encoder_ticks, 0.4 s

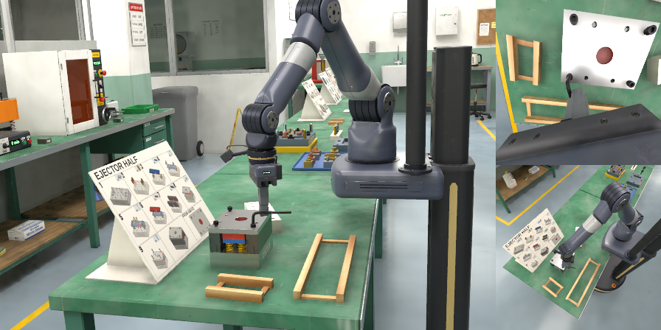R joints -61 50 80 -1 50 38, 302 438 139, 1 0 -100, 39 -92 1, 0. Torso joints 592. Base. Camera 6 1712 531, 25 -95 -21, -97 -24 -5
1351,2622,2954,2042,2615,2486,0,592,0,0,2048

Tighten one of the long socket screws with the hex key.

1346,2700,2793,2042,2700,2576,0,592,0,0,2048
